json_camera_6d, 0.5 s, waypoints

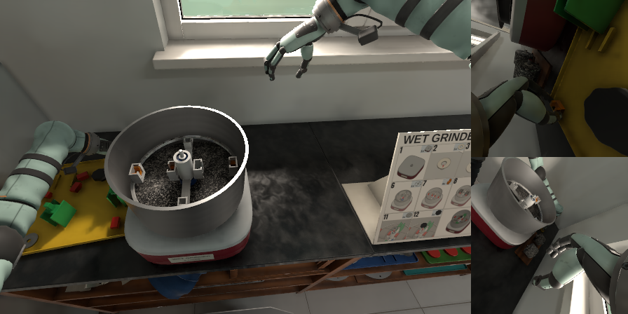R 116 -191 469, -3 48 88, -100 6 -7, 50, tips 12 8 104, 18 70 105, 4 71 105. L -374 1 700, -8 28 96, -99 11 -12, 11, tips 12 -22 105, 12 -56 106, 5 -36 62. Base. Camera 559, 1 -66 -76
{"right": {"position": [0.116, -0.191, 0.469], "rotation": [0.086, 0.874, -0.478, -0.996, 0.061, -0.068], "gripper": 0.050, "thumb": [0.012, 0.008, 0.104], "index": [0.018, 0.070, 0.105], "middle": [0.004, 0.071, 0.105]}, "left": {"position": [-0.374, 0.001, 0.700], "rotation": [0.142, 0.954, -0.265, -0.986, 0.115, -0.117], "gripper": 0.011, "thumb": [0.012, -0.022, 0.105], "index": [0.012, -0.056, 0.106], "middle": [0.005, -0.036, 0.062]}, "base": [0.000, 0.000, 0.000]}

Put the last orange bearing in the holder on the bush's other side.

{"right": {"position": [0.115, -0.191, 0.469], "rotation": [0.086, 0.874, -0.478, -0.996, 0.061, -0.068], "gripper": 0.051, "thumb": [0.012, 0.008, 0.104], "index": [0.018, 0.070, 0.105], "middle": [0.004, 0.071, 0.105]}, "left": {"position": [-0.369, -0.014, 0.680], "rotation": [0.166, 0.950, -0.264, -0.982, 0.134, -0.134], "gripper": 0.000, "thumb": [0.014, -0.035, 0.101], "index": [0.015, -0.043, 0.103], "middle": [0.005, -0.037, 0.058]}, "base": [0.000, 0.000, 0.000]}
